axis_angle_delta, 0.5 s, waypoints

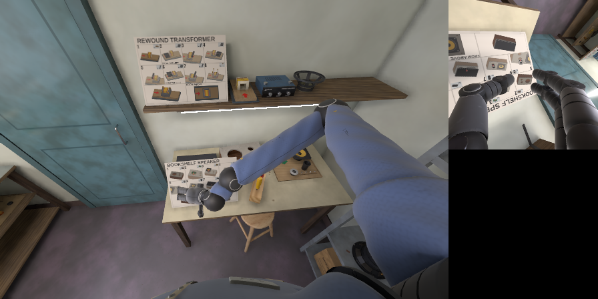R 553 126 1045, 55 49 -68, -22 87 45, 33, tips 0 -29 176, 15 27 177, -15 27 177. Base. Head -5 45. Camera 138 -12 1751, 70 -7 -71, -10 -100 0

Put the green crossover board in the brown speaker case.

position: -1.4 -2.4 -3.2; rotation: 0.52 0.33 -0.79 40.8; gripper: 3.5; thumb: 0.0 0.0 0.0; index: 0.0 0.1 0.0; middle: 0.0 0.1 0.0
base: 0.0 0.0 0.0
